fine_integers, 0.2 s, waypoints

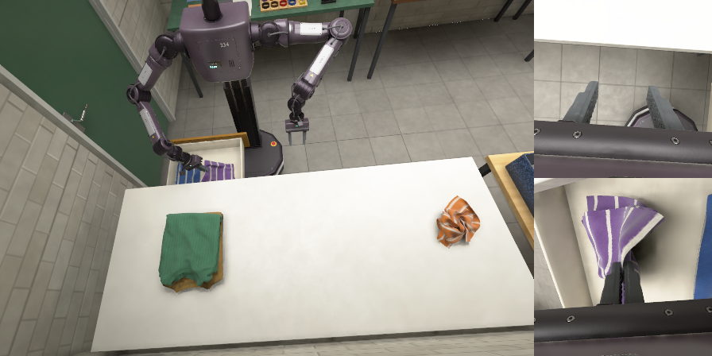R 413 -203 764, 5 51 -86, 1 -86 -51, 3. L 400 325 951, 40 0 -92, 0 -100 0, 58. Base. Camera 1130 235 2014, -45 -6 -89, 4 100 -9
41257,-20304,76419,-26040,69,-615,287,39966,32535,95095,30743,28,6431,5821,0,0,0

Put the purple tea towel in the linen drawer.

41259,-20529,76096,-26020,60,-647,11,39966,32536,95097,30736,32,6415,5822,-7,-4,1
